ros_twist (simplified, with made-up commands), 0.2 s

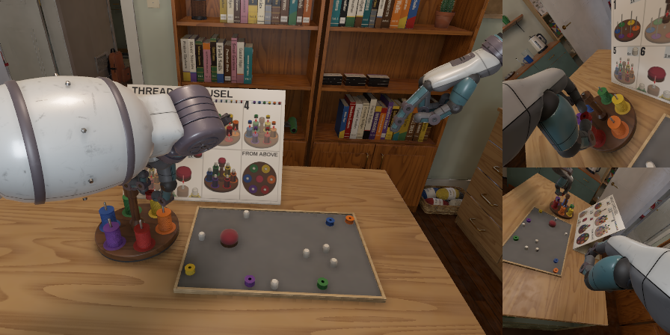R 802 -261 251, 0 0 -100, 39 92 0, 0, tips 44 96 117, 40 136 150, 8 50 80. L 751 346 131, 8 10 -99, -53 -84 -13, 6, tips 24 -38 133, 27 -74 135, 9 -56 79. Camera 181 204 530, 86 -10 -50, -10 -99 3

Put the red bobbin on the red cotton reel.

right_twist: {linear: {x: 0.000, y: 0.000, z: 0.000}, angular: {x: 0.00, y: 0.00, z: 0.00}}
right_gripper: {position: 0.000}
right_thumb: {thumb_x: 0.000, thumb_y: 0.000, thumb_z: 0.000}
right_index: {index_x: 0.000, index_y: 0.000, index_z: 0.000}
right_middle: {middle_x: 0.000, middle_y: 0.000, middle_z: 0.000}
left_twist: {linear: {x: -0.048, y: 0.061, z: 0.004}, angular: {x: -0.01, y: -0.02, z: 0.40}}
left_gripper: {position: 0.000}
left_thumb: {thumb_x: 0.000, thumb_y: 0.000, thumb_z: 0.000}
left_index: {index_x: 0.000, index_y: 0.000, index_z: 0.000}
left_middle: {middle_x: 0.000, middle_y: 0.000, middle_z: 0.000}
